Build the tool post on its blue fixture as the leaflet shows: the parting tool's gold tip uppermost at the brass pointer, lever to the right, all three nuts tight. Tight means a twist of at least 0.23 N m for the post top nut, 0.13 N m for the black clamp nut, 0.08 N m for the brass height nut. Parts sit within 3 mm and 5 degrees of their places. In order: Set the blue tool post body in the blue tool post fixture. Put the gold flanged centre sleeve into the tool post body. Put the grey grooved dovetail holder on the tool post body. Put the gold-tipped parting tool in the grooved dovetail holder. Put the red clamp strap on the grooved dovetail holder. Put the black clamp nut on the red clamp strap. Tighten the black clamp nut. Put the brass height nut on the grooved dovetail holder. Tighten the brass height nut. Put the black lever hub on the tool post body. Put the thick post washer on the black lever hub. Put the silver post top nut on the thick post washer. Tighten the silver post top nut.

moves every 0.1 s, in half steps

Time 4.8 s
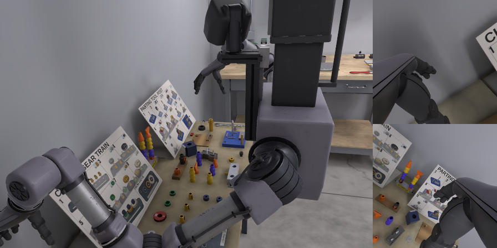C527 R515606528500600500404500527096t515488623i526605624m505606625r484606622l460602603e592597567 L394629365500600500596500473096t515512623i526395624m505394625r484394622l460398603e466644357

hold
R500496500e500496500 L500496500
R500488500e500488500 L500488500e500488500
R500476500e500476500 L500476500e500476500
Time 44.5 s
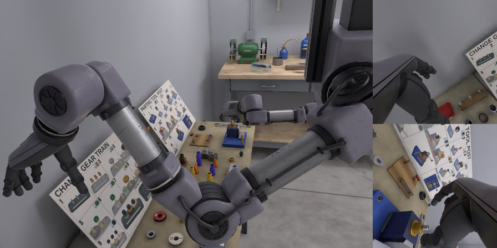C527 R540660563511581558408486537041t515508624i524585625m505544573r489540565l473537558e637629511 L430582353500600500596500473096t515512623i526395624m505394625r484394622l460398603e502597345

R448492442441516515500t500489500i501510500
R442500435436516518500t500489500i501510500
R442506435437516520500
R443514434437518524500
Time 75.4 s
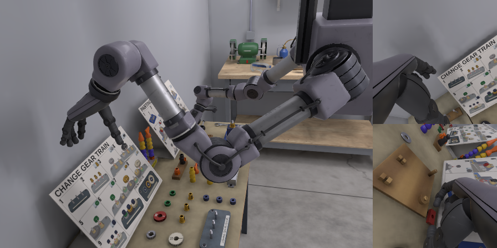C527 R489690588470595510454495411022t515521608i523572610m505543574r489540566l473538559e570618559 L438582396500600500596500473096t515512623i526395624m505394625r484394622l460398603e510597388

R498512501
hold
hold
hold
Rt500504500i500497500
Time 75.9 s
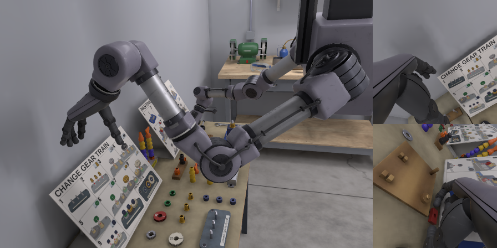C527 R489691588470595510454495411022t515521608i523572610m505543574r489540566l473538559e568617559 L438582396500600500596500473096t515512623i526395624m505394625r484394622l460398603e510597388

Rt500505500i500495500
hold
Ri500495500
Ri500495500
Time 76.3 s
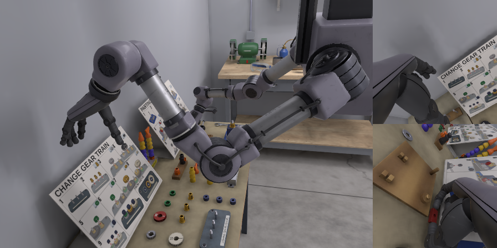C527 R489691588471595510454495411014t516526608i523566610m505543574r489540566l473538559e568617559 L438582396500600500596500473096t515512623i526395624m505394625r484394622l460398603e510597388

Rt500501500i500495500
Rt500498500i500499500
R500502500t500501499i500498499m500500499r500500499l500500499
Rt501503499i500497498m500500497r500500497l500500497
R500502500
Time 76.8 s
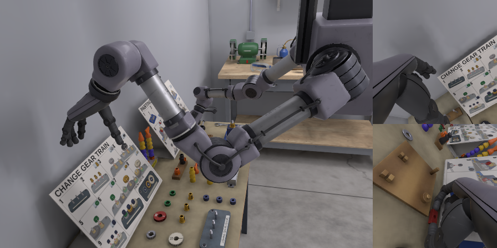C527 R489691588470595510454495411013t515526608i522564609m505544573r489540565l473538558e568616559 L438582396500600500596500473096t515512623i526395624m505394625r484394622l460398603e510597388

R500502500t501504499i500496499m500500497r500500497l500500498
R500502500t500504499m500500497r500500497l500500498
R500502500m500500497l500500498
Rm500500497r500500497l500500498
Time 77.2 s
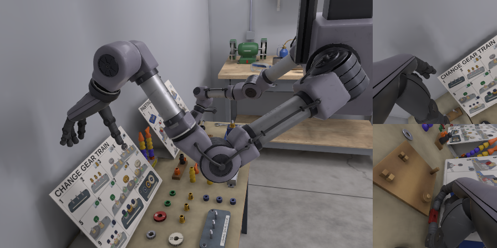C527 R489691589470595510454495411012t515527608i522564609m505544569r489540561l473538555e568616559 L438582396500600500596500473096t515512623i526395624m505394625r484394622l460398603e510597388

hold
Rm500500497r500501498l500501498
hold
hold
R500494500m500501499r500501499l500501499
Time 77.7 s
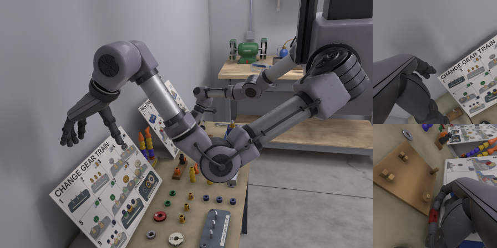C527 R489691589470595510454495411012t515527608i522564609m505544565r488541558l473539553e568616559 L438582396500600500596500473096t515512623i526395624m505394625r484394622l460398603e510597388

R500486500
R502474499
R503466498498502501500t501504499i500495498
R510458496498508501500
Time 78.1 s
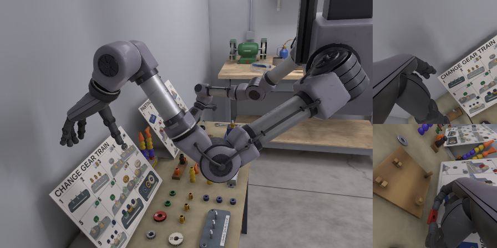C527 R489686588470595510454495411012t515527608i522563609m505545565r488542557l472539552e572619559 L438582396500600500596500473096t515512623i526395624m505394625r484394622l460398603e510597388

R517452494500516500500
R531448486500526500500
R541446479500534500500
R556448473499542498500
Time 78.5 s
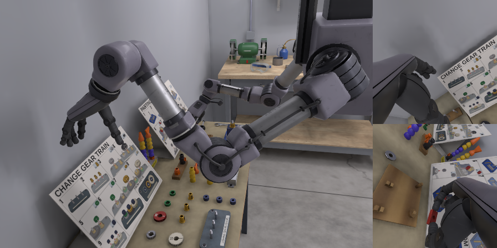C527 R496674585473595516437496423012t515527608i522563609m505545565r488542557l472539552e589628559 L438582396500600500596500473096t515512623i526395624m505394625r484394622l460398603e510597388

R567450468497548499500
R581454460498554501500
R589460457498558501500
R596466453498562501500
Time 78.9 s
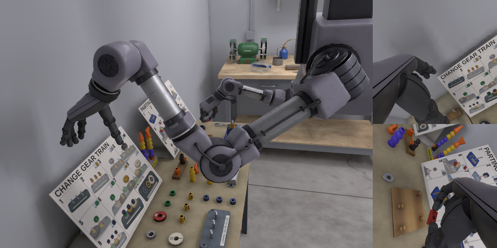C527 R514665577482595524412495453012t515527608i522563609m505545565r488542557l472539552e615634556 L438582396500600500596500473096t515512623i526395624m505394625r484394622l460398603e510597388

R595472456500562500500
R597480452499564498500
R600488453499568498500
R601498455500568500500
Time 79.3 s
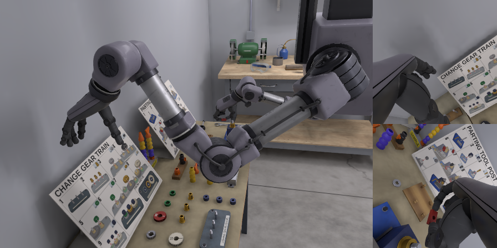C527 R534661568494596529400495498012t515527608i522563609m505545565r488542557l472539552e634639539 L438582396500600500596500473096t515512623i526395624m505394625r484394622l460398603e510597388

R596506458500566500500
R586516461499564498500
R567526471501554497500
R542532481501538497500
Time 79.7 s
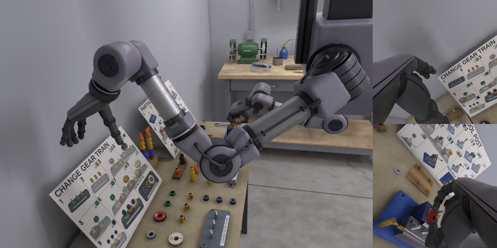C527 R551664561506596528408494538012t515527608i522563609m505545565r488542557l472539552e640641508 L438582396500600500596500473096t515512623i526395624m505394625r484394622l460398603e510597388

R524534490501522497500
R511522495
hold
R500502500
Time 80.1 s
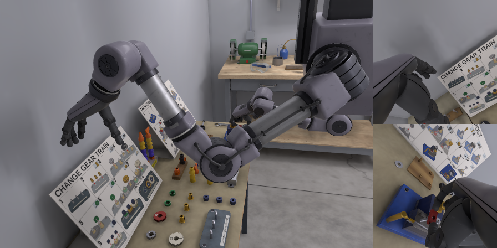C527 R553668560508596528410495544012t515527608i522563609m505545565r488542557l472539552e641640501 L438582396500600500596500473096t515512623i526395624m505394625r484394622l460398603e510597388

hold
R500500500499500498500
R498500501494502494500
R497500502490502487500
